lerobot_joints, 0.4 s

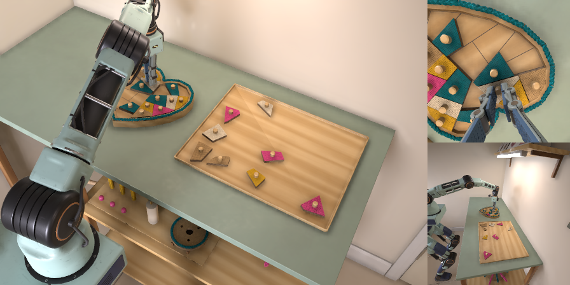R joints -8 65 32 51 -31 70 -123, 658 235 54, 1 0 -100, 40 92 0, 12. Torso joints 323. Base. Camera -189 -450 974, 58 30 -75, 50 -87 4
{"j1.pos": -7.7, "j2.pos": 65.1, "j3.pos": 31.7, "j4.pos": 51.0, "j5.pos": -30.7, "j6.pos": 70.1, "j7.pos": -122.8, "grip.pos": 9, "t1.pos": 323.3, "forward.pos": 0.0, "left.pos": 0.0, "turn_left.pos": 0.0}

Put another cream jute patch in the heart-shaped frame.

{"j1.pos": -7.7, "j2.pos": 65.1, "j3.pos": 31.7, "j4.pos": 51.2, "j5.pos": -30.8, "j6.pos": 69.9, "j7.pos": -122.8, "grip.pos": 20, "t1.pos": 323.2, "forward.pos": 0.0, "left.pos": -0.2, "turn_left.pos": 0.0}
